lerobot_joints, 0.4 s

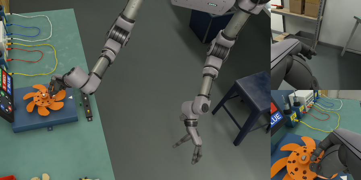R joints 20 17 67 -25 -95 154, 481 -553 922, 41 -39 -83, -83 -53 -16, 0, tips 15 38 124, 21 55 125, 5 44 74, -11 40 66, -27 38 59. L joints -1 -11 71 117 24 -61, 511 122 751, 63 -32 -71, -49 -87 -4, 96, tips 15 12 123, 26 -105 124, 5 -106 125, -16 -106 122, -40 -102 103. Torso joints 568. Base. Camera 1168 -57 1978, -61 -9 -78, -25 96 8
{"right_j1.pos": 20.1, "right_j2.pos": 16.5, "right_j3.pos": 67.3, "right_j4.pos": -24.7, "right_j5.pos": -94.7, "right_j6.pos": 153.7, "right_grip.pos": 0, "right_thumb_x.pos": 15.2, "right_thumb_y.pos": 38.3, "right_thumb_z.pos": 123.8, "right_index_x.pos": 21.2, "right_index_y.pos": 55.5, "right_index_z.pos": 125.4, "right_middle_x.pos": 5.0, "right_middle_y.pos": 43.6, "right_middle_z.pos": 73.8, "right_ring_x.pos": -11.3, "right_ring_y.pos": 40.1, "right_ring_z.pos": 65.6, "right_little_x.pos": -27.0, "right_little_y.pos": 37.6, "right_little_z.pos": 59.2, "left_j1.pos": -0.5, "left_j2.pos": -10.6, "left_j3.pos": 70.7, "left_j4.pos": 116.7, "left_j5.pos": 24.0, "left_j6.pos": -60.9, "left_grip.pos": 100, "left_thumb_x.pos": 15.0, "left_thumb_y.pos": 12.0, "left_thumb_z.pos": 123.1, "left_index_x.pos": 25.9, "left_index_y.pos": -105.4, "left_index_z.pos": 124.4, "left_middle_x.pos": 5.0, "left_middle_y.pos": -106.2, "left_middle_z.pos": 125.3, "left_ring_x.pos": -16.1, "left_ring_y.pos": -106.4, "left_ring_z.pos": 121.7, "left_little_x.pos": -39.7, "left_little_y.pos": -102.0, "left_little_z.pos": 103.2, "t1.pos": 567.6, "forward.pos": 0.0, "left.pos": 0.0, "turn_left.pos": 0.0}

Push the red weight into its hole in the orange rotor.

{"right_j1.pos": 20.2, "right_j2.pos": 16.4, "right_j3.pos": 66.3, "right_j4.pos": -24.9, "right_j5.pos": -94.0, "right_j6.pos": 154.1, "right_grip.pos": 0, "right_thumb_x.pos": 15.2, "right_thumb_y.pos": 42.5, "right_thumb_z.pos": 124.9, "right_index_x.pos": 21.2, "right_index_y.pos": 50.5, "right_index_z.pos": 125.5, "right_middle_x.pos": 5.0, "right_middle_y.pos": 43.7, "right_middle_z.pos": 74.1, "right_ring_x.pos": -10.8, "right_ring_y.pos": 40.2, "right_ring_z.pos": 65.9, "right_little_x.pos": -26.9, "right_little_y.pos": 37.7, "right_little_z.pos": 59.5, "left_j1.pos": -0.5, "left_j2.pos": -10.6, "left_j3.pos": 70.7, "left_j4.pos": 116.7, "left_j5.pos": 24.0, "left_j6.pos": -60.9, "left_grip.pos": 100, "left_thumb_x.pos": 15.0, "left_thumb_y.pos": 11.9, "left_thumb_z.pos": 123.1, "left_index_x.pos": 25.9, "left_index_y.pos": -105.4, "left_index_z.pos": 124.4, "left_middle_x.pos": 5.0, "left_middle_y.pos": -106.2, "left_middle_z.pos": 125.3, "left_ring_x.pos": -16.1, "left_ring_y.pos": -106.4, "left_ring_z.pos": 121.7, "left_little_x.pos": -39.7, "left_little_y.pos": -102.0, "left_little_z.pos": 103.2, "t1.pos": 567.6, "forward.pos": 0.2, "left.pos": 0.1, "turn_left.pos": 0.0}
